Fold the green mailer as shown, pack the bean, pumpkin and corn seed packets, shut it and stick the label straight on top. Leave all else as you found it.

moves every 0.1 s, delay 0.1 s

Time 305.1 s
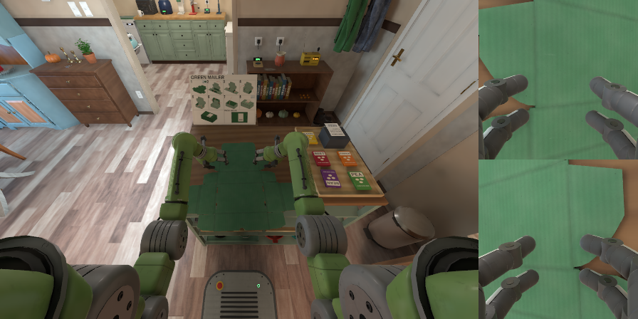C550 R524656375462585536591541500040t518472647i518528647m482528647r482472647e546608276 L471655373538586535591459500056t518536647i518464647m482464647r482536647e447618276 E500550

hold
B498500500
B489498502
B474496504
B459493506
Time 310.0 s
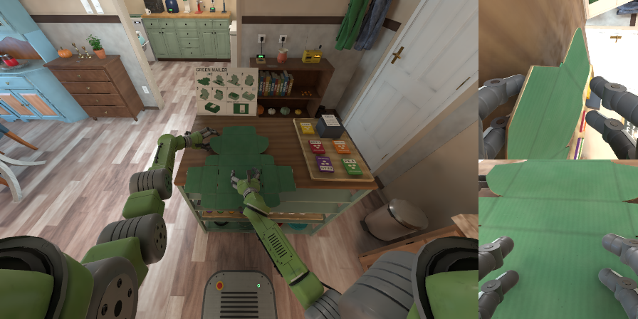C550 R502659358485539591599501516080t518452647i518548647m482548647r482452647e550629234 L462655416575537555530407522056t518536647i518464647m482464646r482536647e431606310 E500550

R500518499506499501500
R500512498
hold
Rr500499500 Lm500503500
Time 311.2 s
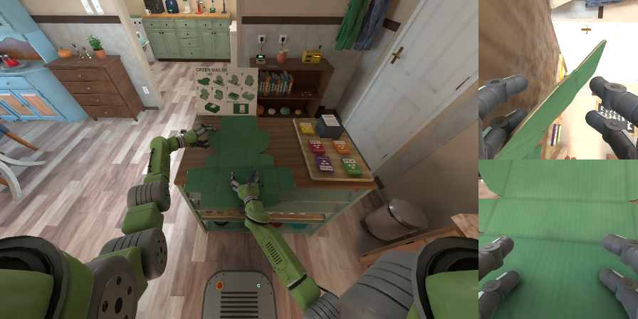C550 R502663359482527595598500518080t518452647i518548647m482549646r482453646e550635233 L460640409582518554515402510056t518536647i518464647m482462647r482536647e430612303 E500550

Rm500496501 L501462465504516491500
L502466463503518492500m500506499
L503471460502519493500
R501508499m500496500 L504478457502519495500
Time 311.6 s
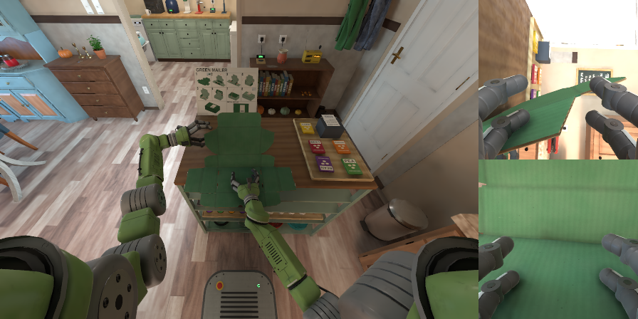C550 R502663359483527595598500518080t518452647i518548647m482549647r482453646e550635233 L460625394593505536505400502056t518536647i518464647m482465646r482536647e427611300 E500550

L506488452500517498500
L509498453499515502500
L514510462498512508500
Rr500497500 L518519472498510514500m500501500
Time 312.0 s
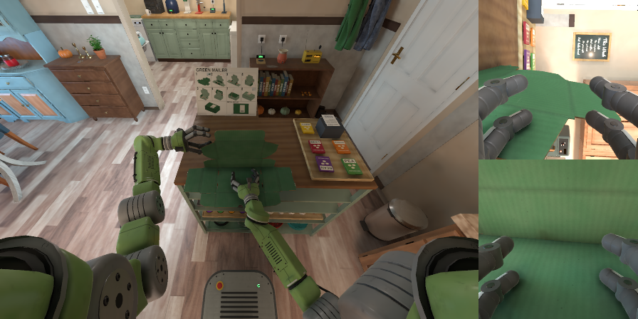C550 R502663359483527595598500518080t518452647i518548647m482549647r482452646e550635234 L463621376599505516505400500056t518536647i518464647m482467646r482536647e428612294 E500550

Rm500495500 L520525479497508518500m500499501
Rr500496501 L520526484498506519500m500497501
L520526490498505520500m500496501
L520525494499504520500m500496500
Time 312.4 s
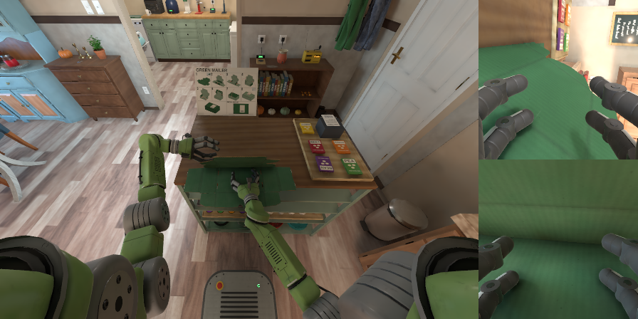C550 R502663359483527595598500518080t518452647i518548647m482548646r482452646e550635234 L471631367595530506530405501056t518536647i518464647m482468647r482536647e432614290 E500550

L520525496499504520500m500496500
L517523497499503517500m500496500
L510513499499502510500m500496500
L503505499500500504500m500496500
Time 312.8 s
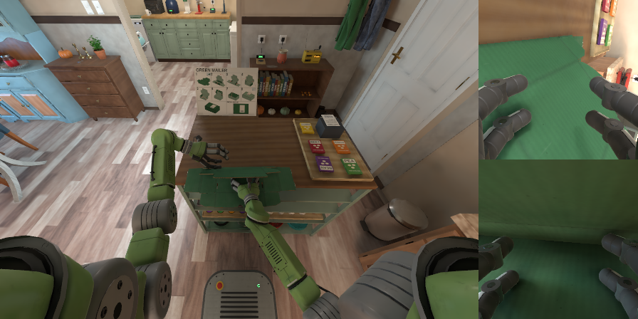C550 R502663359482527595598500518080t518452647i518548647m482548646r482452647e550635234 L478641366585553501553415501056t518536647i518464647m482466647r482536647e438614290 E500550

Rr500497500
Lm500495500
Ri500500499 Lm500494500
Rt500495500i500505499m500500501r500492499 L498499500500500497500t500496500i500504500m500502500r500496500
Rt500490500i500512499m500507501r500485499 L491490501500499490500t500490500i500510500m500509500r500490500e492502500
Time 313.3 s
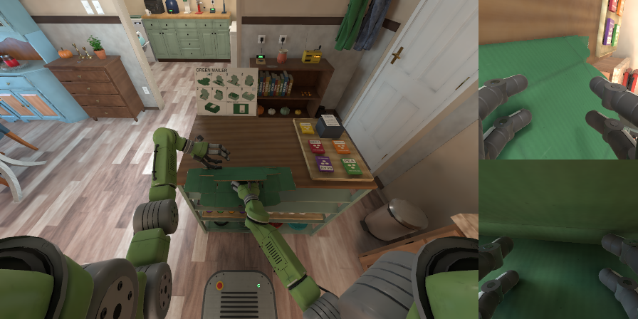C550 R502663359482527595598500518080t518452647i518548647m482548646r482452647e550635234 L478642366584555501555416500056t518536647i518464647m482466646r482536647e438614290 E500550

Ri500514500m500509501r500483499 L483481502500497484500t500488500i500512500m500512500r500488500e487502500
Ri500509499m500511500r500482498 L479477502501496481500t500487500i500513500m500512500r500487500
R501508499i500502500m500512500r500487498 L480476504501496480500t500496499i500503499m500502499r500497499
Ri500498500m500513499 L481477508501496480500t500487496i500518494m500516495r500482494
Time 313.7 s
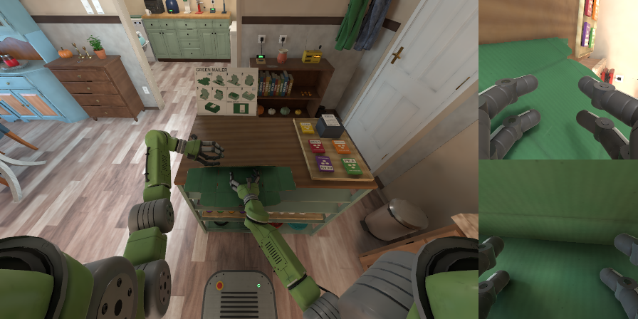C550 R502663359483527595598500518101t518443647i518560646m482550648r482440647e550635234 L473635367592539504539408501032t518524647i518475647m482477646r482525647e435614290 E500550

Rm500513499r500495499 L482477512501495481500t500475489i500534483m500533484r500466483
Rm500513498r500498499 L483477516502494481500t500466481i500546471m500546471r500454471
Rm500514497r500500499 L484480521502493483500t500474485i500535477m500535477r500465477
Rm500514497r500501499 L486488533502491487500t500511505i500486508m500486507r500513507
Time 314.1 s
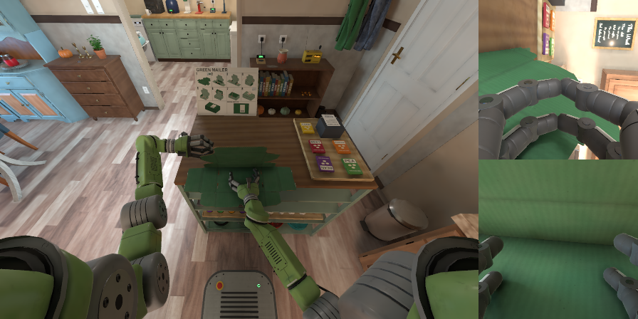C550 R502663359483527595598499518100t518442647i518559646m482553648r482435646e551635234 L466625371599513511513401501000t518507641i518497639m482495640r482505640e430613292 E500550

Rm500514497r500502500 L490498543501488493500i500484508m500482508
Rr500503501 L494510547500485499500t500511504m500480508r500514506
Rr500505501 L494519544499483504500i500491503m500485505r500508503
Rr500505502 L489523534498482508500m500496501
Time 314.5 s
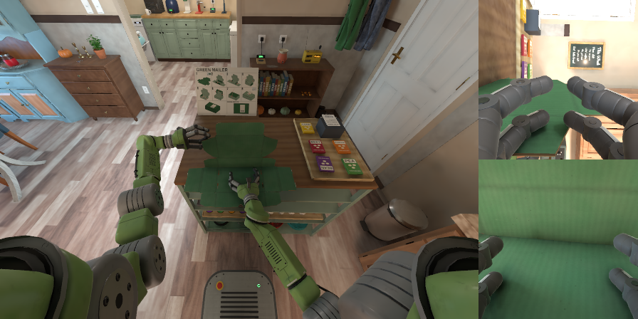C550 R502663359483527595598500518100t518442647i518558646m482559647r482436645e551635234 L461623387597501525501400501016t518517646i518485646m482481647r482515646e426610300 E500550

Rm500509498r500506502 L484522523497481510500t500500501m500504498
Rr500507502 L482517510496482511500m500507497r500499499
Rm500508498r500508502 L483511501496483512500t500499500m500506498
Rr500508501 L483507498496484513500t500499500i500501500r500499500
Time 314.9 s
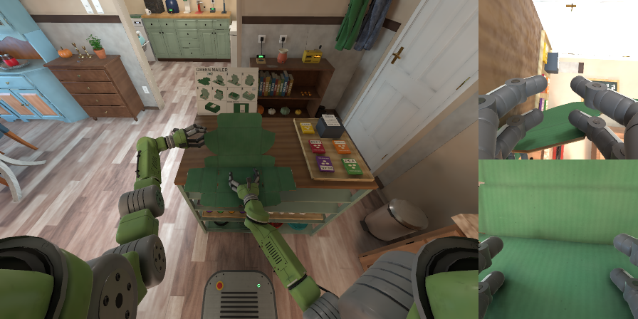C550 R501663359482527595598500519100t518442647i518558646m482560647r482437646e551635233 L454632398587513547511401506020t518518647i518482647m482479647r482518647e427613297 E500550

R505505499497501499500m500507498r500508501 L480510497496488511500m500502500
R505499500492501498500r500508501 L471521496498499504500
R502493501488500498500m500503499r500508501 L466529496499508498500
R499493502490500498500m500499500 L471524496500510497500
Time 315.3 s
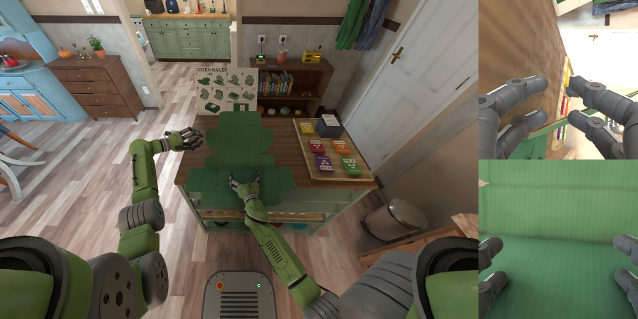C550 R502663359483531594598500518100t518442647i518558646m482565645r482441647e550633234 L444637398577526558523404513019t518517647i518483647m482483646r482518647e426616291 E500550

R497495502493500499500m500494502r500499500 L481515496501507498500
R498498499495501500500m500493502r500496500 L487511494501505499500
R499498498496501500500m500494501r500495499 L489509494500505499500
R500499499496501500500 L489509495500505499500
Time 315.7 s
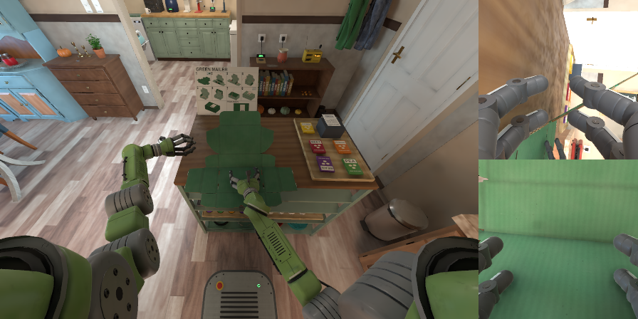C550 R502661359484542589598501518100t518442647i518558646m482562646r482445647e549629235 L435646395584522549520403510018t518517647i518483647m482483646r482517647e417610298 E500550

R500500501495501499500m500498500 L489510496500504499500
R499500502494501499500 L491510489500505499500
R497499502492501499500 L495510475500506500500e496513492
R496499501490501499500 L498510463499507499500
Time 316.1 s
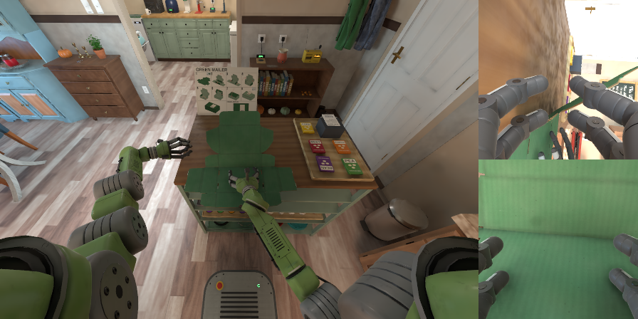C550 R501661360485548587599501516100t518442647i518558646m482558646r482442646e548628238 L430650393588520543518402508018t518517647i518483647m482483646r482517647e410603306 E500550

R496498501489502499500 L504508455499506499500
R497500501488502499500 L509503454500505499500
R496499503487502499500 L514502450500504499500
R496499504486502499500 L515500448500505499500
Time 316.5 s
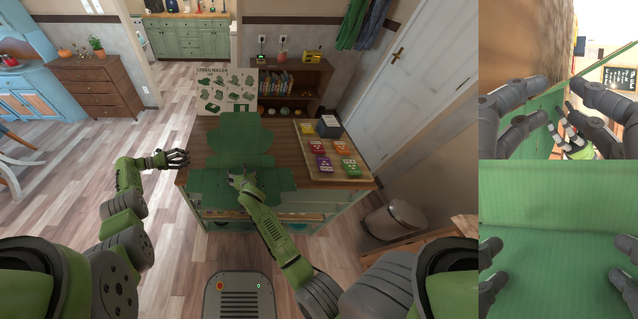C550 R499663361488560579599502514100t518442647i518558646m482558646r482442646e545625244 L431654377591520536518402507018t518517647i518483647m482483646r482517647e414617293 E500550

R495499504485502499500 L516502444499506499500
R494499504485502498500 L516501443499506499500
R494499503485502498500 L515502443500506498500
R495499503485503498500 L515501442500506498500
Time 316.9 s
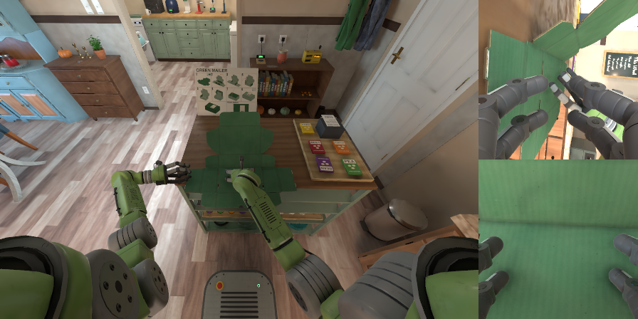C550 R497663362491575566599502511100t518442647i518558646m482558646r482442646e539621253 L436655356593520531519402507018t518517647i518483647m482483646r482517647e422626275 E500550

R495500503485503499500 L515502442499506498500
R495499504485502499500 L516502443499506499500
R495499504485502499500 L516508449
R495499504485502498500 L517523461500502501500
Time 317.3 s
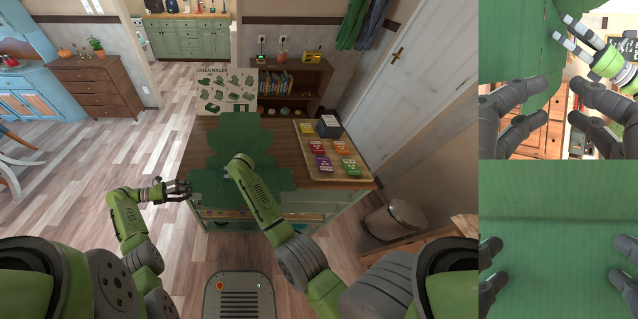C550 R494664364495587549600502507100t518442647i518558646m482558646r482442646e533615265 L442656333595519525518402507018t518517647i518483647m482483646r482517647e432628260 E500550

R495500504485502498500 L520534475500501502500
R495501505485502498500 L527532487
R495502504486502499500 L535523495500501501500
R497505502491502500500 L542511499500502501500
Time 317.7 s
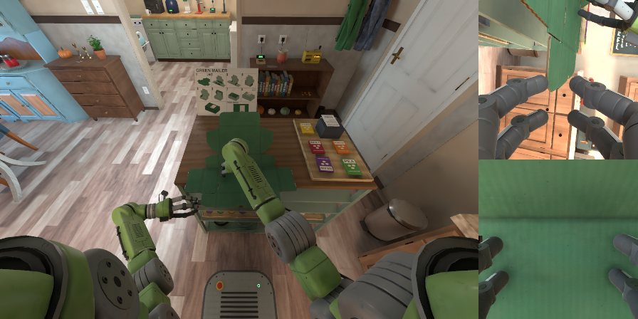C550 R492664365499595530600500504100t518442647i518558646m482558646r482442646e527608278 L450667321595521524520402506018t518517647i518483647m482483646r482517647e439632251 E500550

R499508500495501500500 L546502499500503500500
R501511498 L547498499500503499500
R501514498 L540499499500503499500
Rr500500501 L522499500
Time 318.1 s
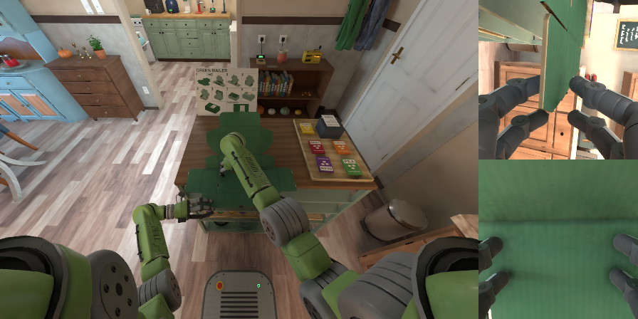C550 R491666366499598521600500502100t518442647i518558646m482559646r482442646e525605284 L467670321596521520521402506018t518517647i518483647m482483646r482517647e445635245 E500550

L507499501
Rr500499501
Rm500497502
hold
